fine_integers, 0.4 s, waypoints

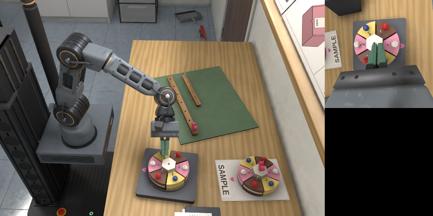R 449 -230 112, 3 -71 -70, -100 -4 0, 1. Base. Camera 467 -886 1002, -3 70 -72, 100 4 0
44911,-22986,11183,17925,-17316,7504,93,0,0,0

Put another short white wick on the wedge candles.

44854,-22978,10245,17987,-17374,7427,0,10,0,3
